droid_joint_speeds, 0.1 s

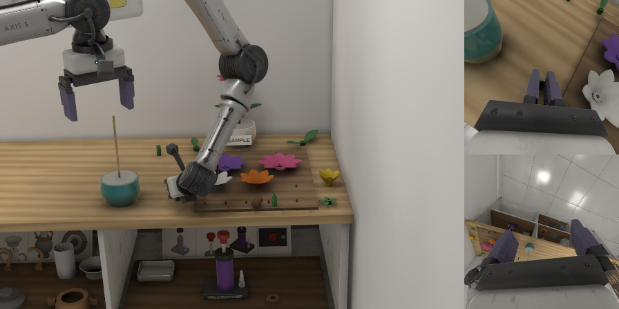R joints 76 35 -76 105 81 -98 68, 505 -139 492, 0 0 -100, 0 -100 0, 94. L joints 5 35 -78 79 67 -86 41, 12 238 36, -86 7 -50, 9 100 0, 12. Torso joints 594. Base. Camera 1715 -580 927, -80 46 -39, 52 86 -3

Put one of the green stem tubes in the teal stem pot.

[0.00, 0.00, 0.00, 0.00, 0.00, 0.00, 0.00, 0.00, 0.00, 0.05, 0.01, 0.10, 0.00, -0.02, 0.05, 1.00, 0.000, 0.000, 0.000, 0.00]
